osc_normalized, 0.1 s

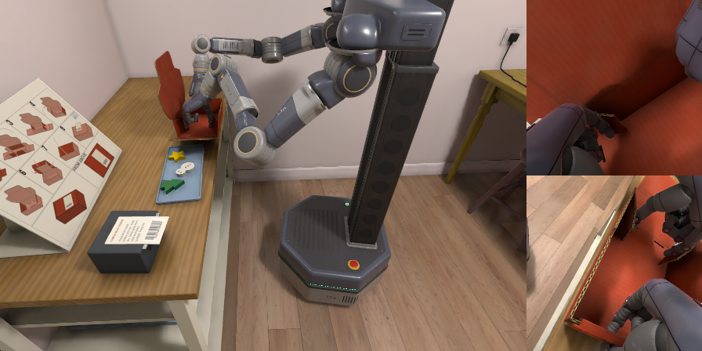R 573 -111 790, 2 -24 -97, -4 97 -24, 1, tips 15 34 123, 17 55 122, 7 46 61, -10 44 56, -22 42 51. L 554 61 807, 0 0 -100, -98 -18 0, 48, tips 16 -4 124, 15 -90 126, 7 -44 74, -10 -40 66, -22 -39 60. Base. Camera 177 931 1310, 13 -77 -63, -99 -15 -2

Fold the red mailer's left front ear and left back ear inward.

[0.000, 0.000, 0.000, 0.000, 0.000, 0.000, 1.00, 0.000, 0.000, 0.000, 0.000, 0.000, 0.000, 0.000, 0.000, 0.000, 0.000, 0.000, 0.000, 0.000, 0.000, 0.000, -0.010, 0.043, 0.033, 0.000, 0.000, 0.000, -0.03, 0.000, 0.000, 0.000, 0.000, 0.000, 0.000, 0.000, 0.000, 0.000, 0.000, 0.000, 0.000, 0.000, 0.000, 0.000, 0.000, 0.000, 0.000]
